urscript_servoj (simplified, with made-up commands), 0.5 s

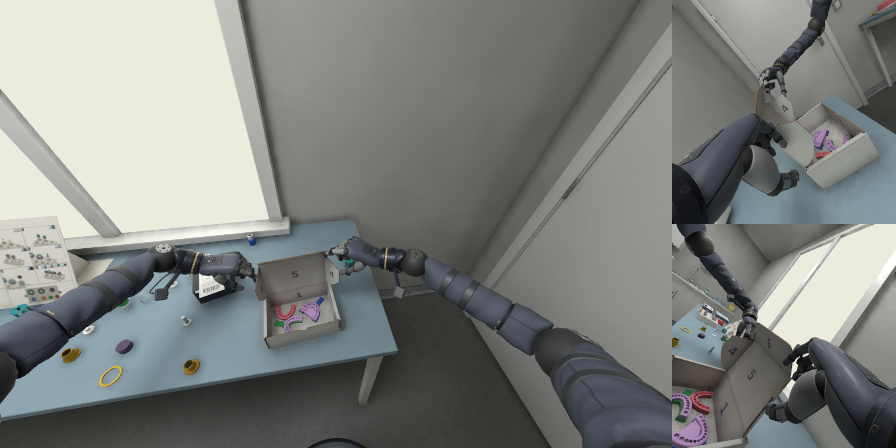R joints 36 40 -53 89 137 -32 -88, 555 -48 209, 26 69 -68, 24 63 74, 43, tips 15 7 124, 15 85 126, 6 43 74, -10 40 66, -21 39 60. L joints 56 50 -71 70 138 -63 -93, 547 207 161, 2 -42 -91, -7 90 -43, 24, tips 15 -19 124, 15 -72 125, 7 -44 74, -10 -41 66, -21 -39 59. Torso joints 801. Base. Camera 135 -10 721, 76 -8 -65, -10 -99 0
right: servoj([0.6350, 0.6951, -0.9175, 1.5517, 2.3889, -0.5649, -1.5286])
right: rq_move(142)
right: set_thumb([0.015, 0.007, 0.124])
right: set_index([0.015, 0.085, 0.126])
right: set_middle([0.006, 0.043, 0.074])
right: set_ring([-0.010, 0.040, 0.066])
right: set_little([-0.021, 0.039, 0.060])
left: servoj([0.9692, 0.8674, -1.2363, 1.2205, 2.4104, -1.1049, -1.6193])
left: rq_move(191)
left: set_thumb([0.015, -0.019, 0.124])
left: set_index([0.015, -0.072, 0.125])
left: set_middle([0.007, -0.044, 0.074])
left: set_ring([-0.010, -0.041, 0.066])
left: set_little([-0.021, -0.039, 0.059])
set_torso([0.801])
set_base([0.000, 0.000, 0.0000])

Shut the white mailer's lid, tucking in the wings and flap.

right: servoj([0.7534, 0.7454, -1.1340, 1.6892, 2.2334, -0.3224, -1.2973])
right: rq_move(140)
right: set_thumb([0.016, 0.007, 0.124])
right: set_index([0.015, 0.087, 0.126])
right: set_middle([0.006, 0.043, 0.075])
right: set_ring([-0.010, 0.040, 0.067])
left: servoj([0.9354, 0.9006, -1.2410, 1.3739, 2.3753, -0.9952, -1.5563])
left: rq_move(184)
left: set_thumb([0.016, -0.018, 0.124])
left: set_index([0.014, -0.077, 0.125])
left: set_ring([-0.010, -0.041, 0.065])
set_base([0.000, 0.000, -0.0003])
